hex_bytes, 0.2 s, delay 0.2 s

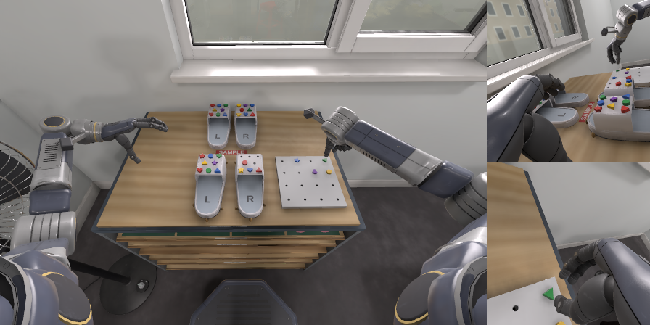R 315 535 470, 0 100 1, 72 -1 69, 22, tips 15 28 124, 24 65 126, 7 66 126, -10 41 66, -21 39 59. L -298 466 433, 65 76 -8, -67 52 -52, 96, tips 15 23 117, 21 -116 118, 4 -117 119, -12 -117 115, -28 -114 95. Base. Head 0 52. Camera 622, 0 79 61, 100 0 0

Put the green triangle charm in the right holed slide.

7FE80180C800800800C34800800800800800800800800800800800800800800800800800800800800800011800800800800800800800800800800800800800800800800800800800800
